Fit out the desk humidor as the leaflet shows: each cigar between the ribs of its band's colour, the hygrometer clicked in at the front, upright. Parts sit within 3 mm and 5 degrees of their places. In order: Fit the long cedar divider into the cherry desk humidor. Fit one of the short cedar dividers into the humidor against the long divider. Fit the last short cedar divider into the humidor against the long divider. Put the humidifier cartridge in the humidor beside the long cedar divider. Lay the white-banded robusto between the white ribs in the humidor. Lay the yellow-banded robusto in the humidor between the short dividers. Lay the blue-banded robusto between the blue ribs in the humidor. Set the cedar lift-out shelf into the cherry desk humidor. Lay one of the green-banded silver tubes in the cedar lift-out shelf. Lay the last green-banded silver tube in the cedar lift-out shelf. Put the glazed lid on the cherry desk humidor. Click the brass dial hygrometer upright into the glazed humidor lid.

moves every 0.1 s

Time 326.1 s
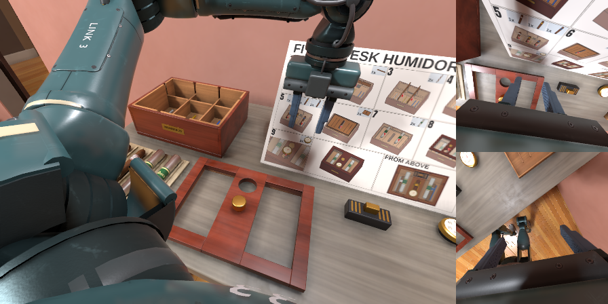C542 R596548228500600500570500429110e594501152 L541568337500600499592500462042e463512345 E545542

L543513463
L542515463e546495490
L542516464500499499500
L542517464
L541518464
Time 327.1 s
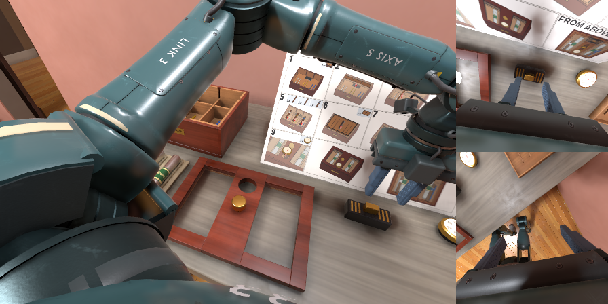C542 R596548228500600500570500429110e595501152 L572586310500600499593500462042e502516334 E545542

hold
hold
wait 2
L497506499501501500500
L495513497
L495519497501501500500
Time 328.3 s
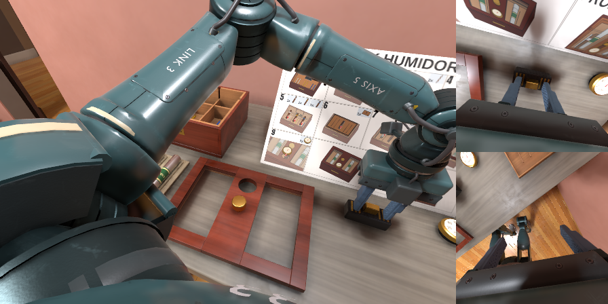C542 R596548228500600500570500429110e595501152 L570597309500600500592500461042e503520335 E545542

hold
L500500500500500500460
L500500500500500500460
L500500500500500500460
hold
hold
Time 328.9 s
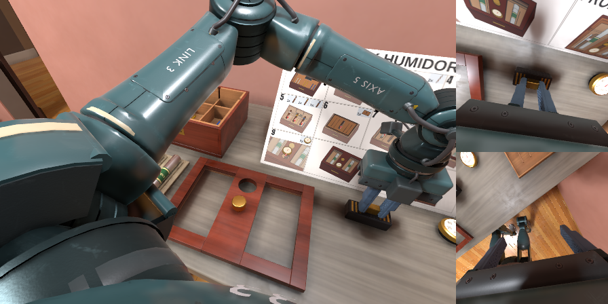C542 R596548228500600500570500429110e595501152 L570597309500600500592500461023e503520335 E545542

hold
L500496500
L500488500
L497476503
L490466508
L479465515e473481507
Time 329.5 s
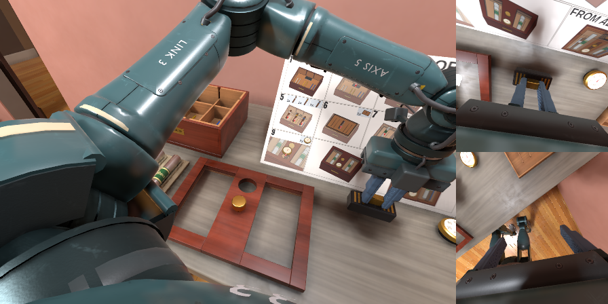C542 R596548228500600500570500429110e594501152 L568588311501600501592500461023e499516336 E545542

L467471523e462484512
L459477528e455489514
L456480531
L457480531
L457480531
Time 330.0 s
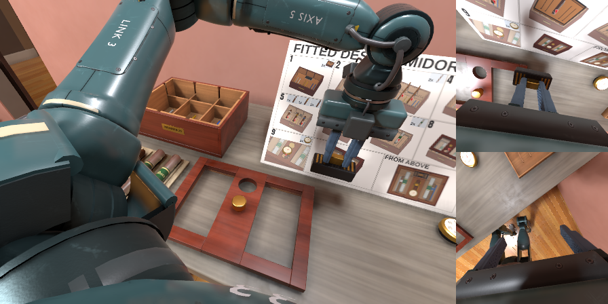C542 R596548228500600500570500429110e594501152 L549575325501600500592499461023e475510343 E545542

L458481532
L458483533
L459485535
L460486537500500501500e459507499
L461487539e463507497
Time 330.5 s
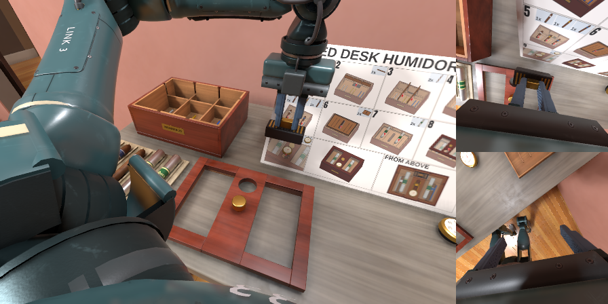C542 R596548228500600500570500429110e595501152 L527566342501600500592499461023e451514344 E545542

L462489541
L464491542
L465493543
L466495545
L467497546
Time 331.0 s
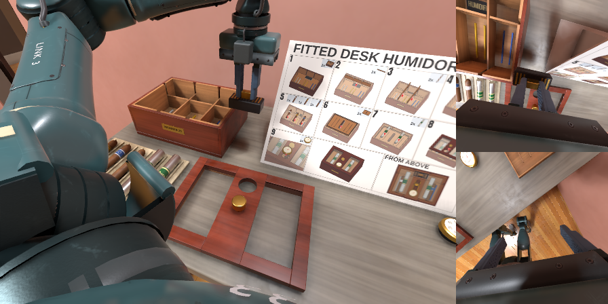C542 R596548228500600500570500429110e594501152 L508561365500600500592500461023e437520343 E545542

L469498547e490505498
L470499548e495502499
L471500548e499502500
L471501548e504502502
L471501548e509499503
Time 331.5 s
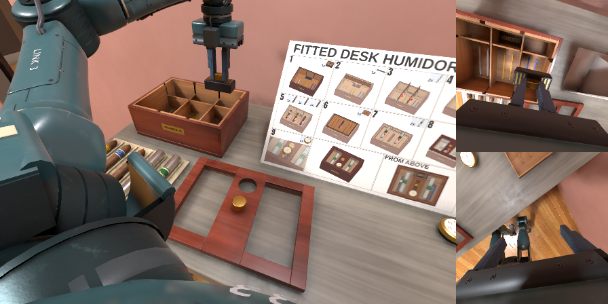C542 R596548228500600500570500429110e595501152 L492561390500600500592500461023e435522343 E545542

L471500548
L474504544
L479510536
L486514524
L495514512
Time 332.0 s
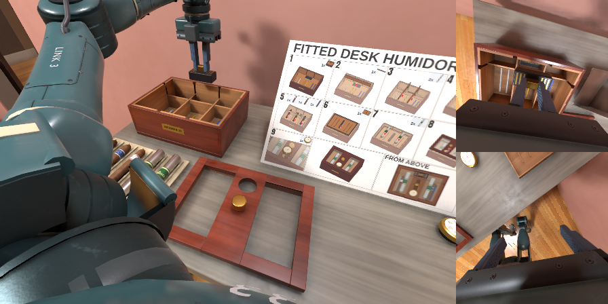C542 R596548228500600500570500429110e594501152 L479565409500600500592500461023e441523346 E545542

L500511503
L501505500
hold
hold
L501500500
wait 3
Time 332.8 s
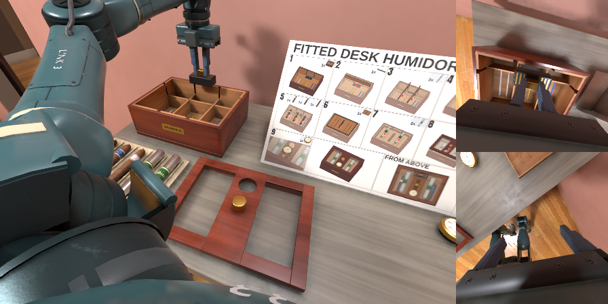C542 R596548228500600500570500429110e594501152 L479568410500600500592500461023e441524346 E545542

L500508500
L500517500
L500527500
L500531500
L500534500
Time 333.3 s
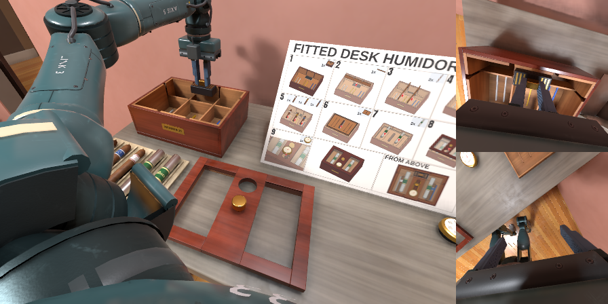C542 R596548228500600500570500429110e594501152 L479577410500600500592500461023e440528346 E545542

L500533500
L500529500
L499524500
L500516500
L500510500
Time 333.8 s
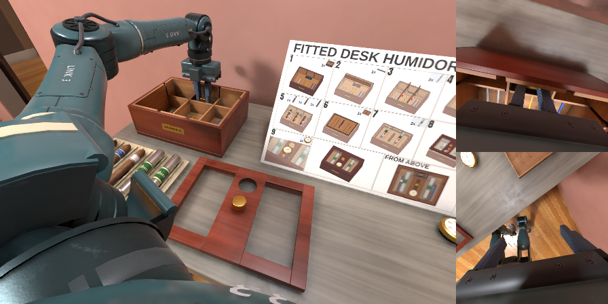C542 R596548228500600500570500429110e594501152 L479592410500600500592500461023e439533347 E545542

L501505500
hold
L500501500
hold
L500501500500501500512
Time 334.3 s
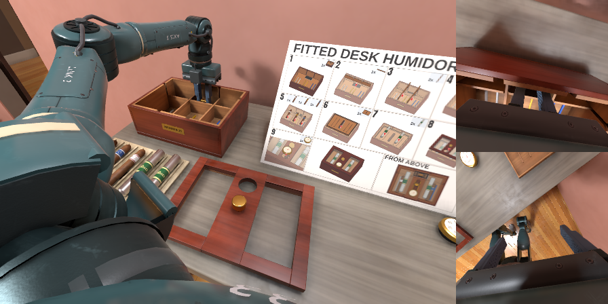C542 R596548228500600500570500429110e594501152 L479593410500600501592500461023e439533347 E545542

hold
hold
hold
L500498500
L500493500
L500485500
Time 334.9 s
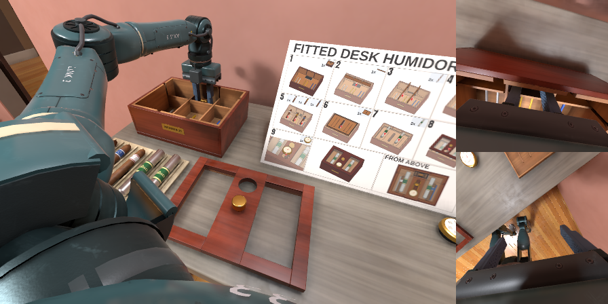C542 R596548228500600500570500429110e594501152 L479592410500600501592500460035e438533347 E545542

L500474500e503487500
L500465500e504486500
L501460500e505485499
L500463500
L501472500499500501500
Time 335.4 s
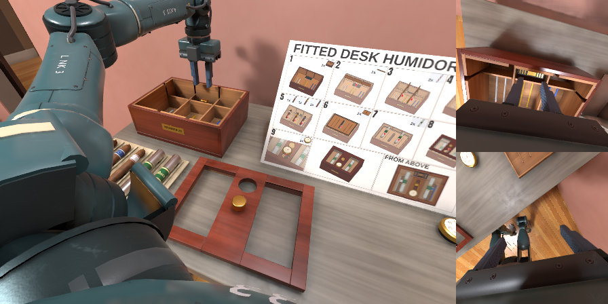C542 R596548228500600500570500429110e594501152 L479575410501600501592500460035e440526346 E545542

L501484500
L501493500
hold
hold
hold
B500500503
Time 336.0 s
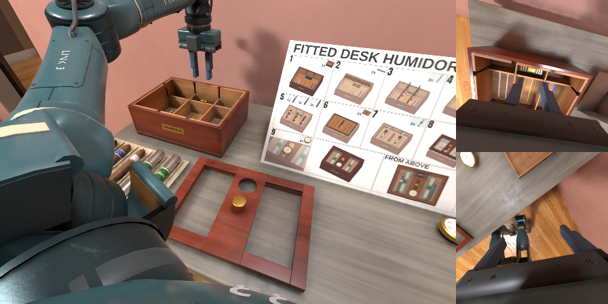C542 R596548228500600500570500429110e594501152 L480570410499600500592500460035e442525346 E545542

B501501513
B501503528
B502505543
B502506556
B502506566
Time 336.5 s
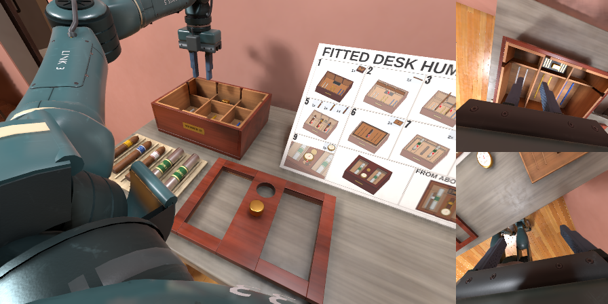C542 R596548228500600500570500429110e594501152 L480570410499600500592501460035e442525346 E545542

B502507572
B503508575
B503508575
B502507572
B502506565
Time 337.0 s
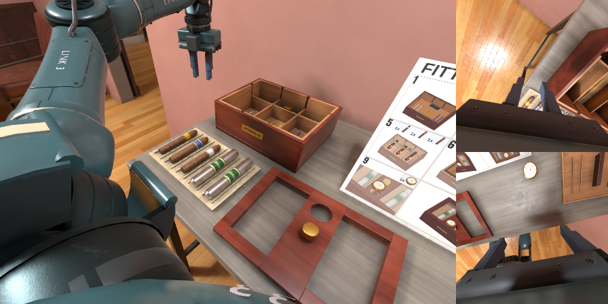C542 R596548228500600500570500429110e594501152 L480571410500600500592500460035e442525346 E545542

B502506555
B502505543
B501503529
B500501514
hold
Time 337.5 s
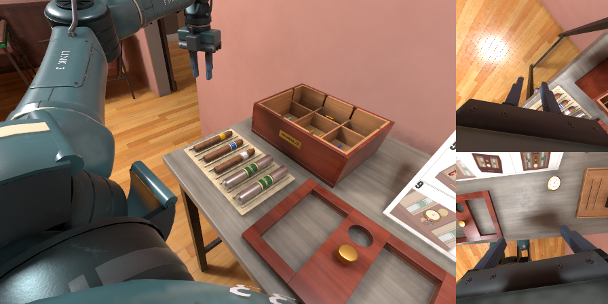C542 R596548228500600500570500429110e595501152 L480570410500600500592500460035e442525346 E545542

hold
hold
hold
L503502492500502500500
L507504482500504500500
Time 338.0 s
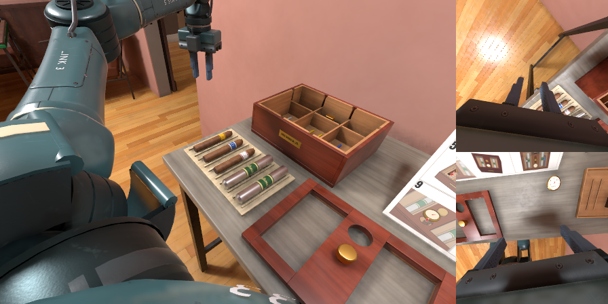C542 R596548228500600500570500429110e594501152 L480571409499600500591500459035e441525346 E545542

L512506469500507500500
L516508460500510500500
L519510453500512500500
L519511450499512500500
L520511449499512499500
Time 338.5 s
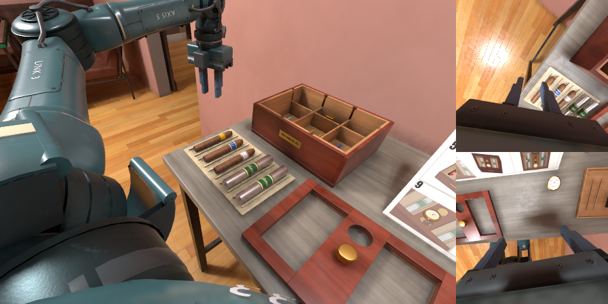C542 R596548228500600500570500429110e595501152 L488575389499600500583501444035e429529342 E545542

L520510449499512499500
L520511448499513500500e494501497
L520511448499513500500
L520511449500512500500
L519512450499512500500
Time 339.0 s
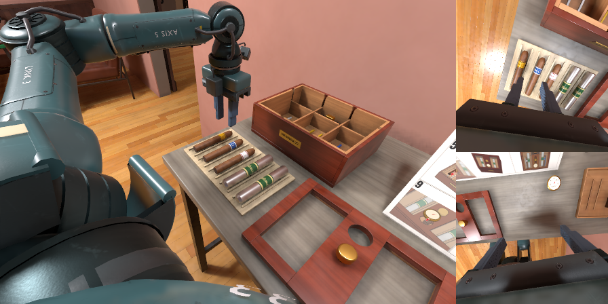C542 R596548228500600500570500429110e594501152 L499580362500600501568501427035e426530341 E545542

L516516458499510500500
L512519469499507500500
L507518484499504499500
L503514495
L500508500500500500500
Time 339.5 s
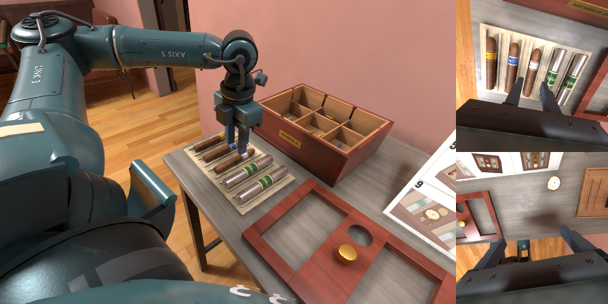C542 R596548228500600500570500429110e594501152 L504589348500600500560500420035e429531343 E545542

L500503500
hold
hold
hold
L499507500
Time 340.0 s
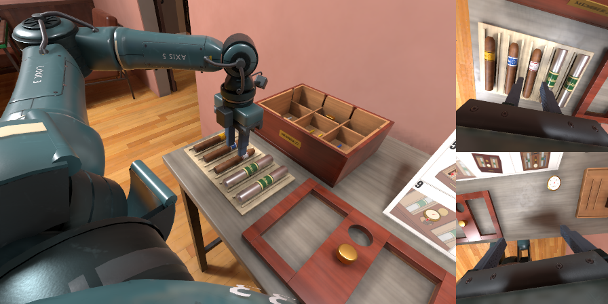C542 R596548228500600500570500429110e594501152 L504590348500600500560500420035e429531343 E545542

L499514500
L499520500e501502501
L500521500e500501501
L500517500
L500511500
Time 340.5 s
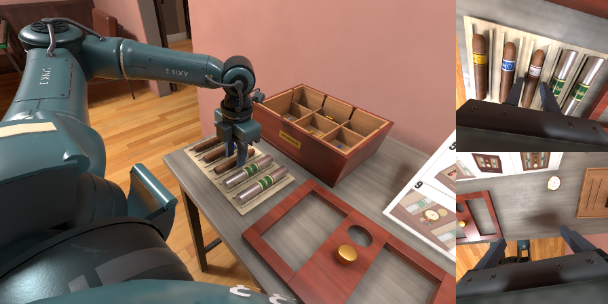C542 R596549228500600500570500429110e595501152 L504599348500600500560500420035e429532343 E545542

L500505500
hold
hold
hold
L500500500500500499497
hold
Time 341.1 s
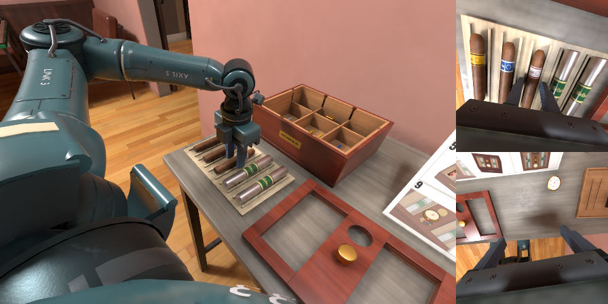C542 R596548228500600500570500429110e595501152 L504600348500600500560500420033e429533343 E545542

L500500500500500500497
hold
L500500500500500500497
hold
L500500500500500500497
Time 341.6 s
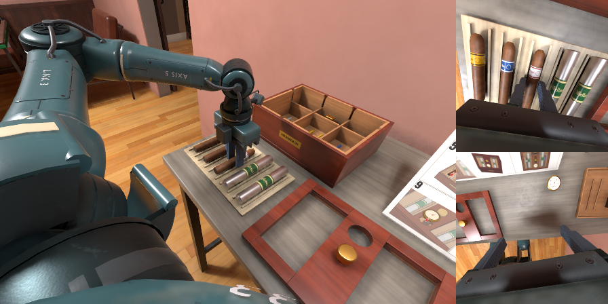C542 R596548228500600500570500429110e595501152 L504600348501600500560500420026e429533343 E545542

hold
L500500500500500500497
hold
L500500500500500500497
hold
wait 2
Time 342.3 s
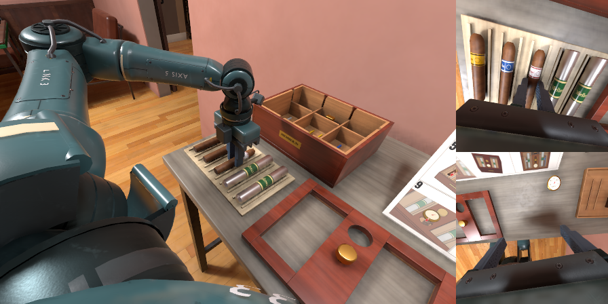C542 R596548228500600500570500429110e595501152 L504600348500600500560500420018e429533343 E545542

L500496500
L500488500
L500477500
L500465501
L503457504
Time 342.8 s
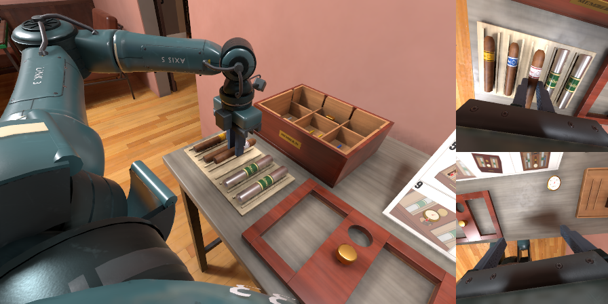C542 R596548228500600500570500429110e595501152 L504589349501600500560500420018e428531342 E545542

L507454510e508483500
L515460520
L525472531
L533484537
L537489539
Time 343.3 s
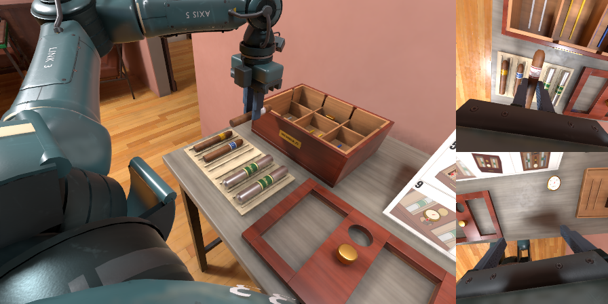C542 R596548228500600500570500429110e594501152 L515573362500600500560500420018e440522345 E545542

L538490538e546486506
L538491537
L539492538
L539493538501499500500
L536498534
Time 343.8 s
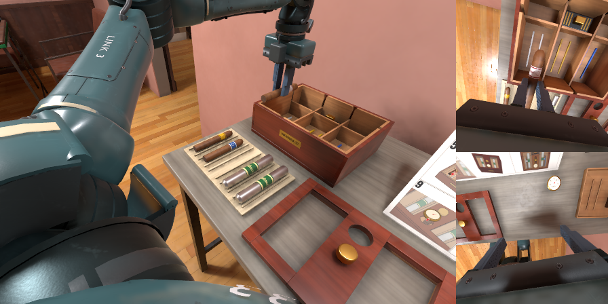C542 R596548228500600500570500429110e594501152 L535568382500600499560500420018e466518347 E545542

L529506526
L518513518
L508514509
L502511503
hold
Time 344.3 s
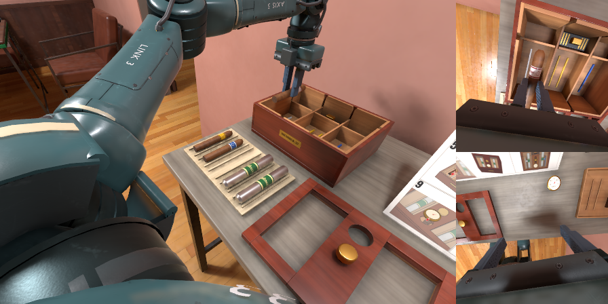C542 R596548228500600500570500429110e594501152 L542573388500600500560500420018e479522346 E545542

hold
hold
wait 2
L500509500
L501518501
L501527501
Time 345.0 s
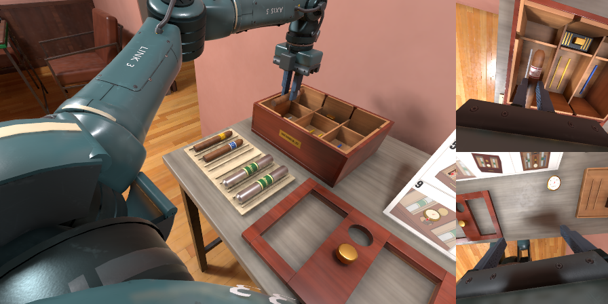C542 R596548228500600500570500429110e594501152 L542577388500600500561500420018e479523347 E545542

L500531500
L500535500
L500534500
L500530500
L500524500e501507501
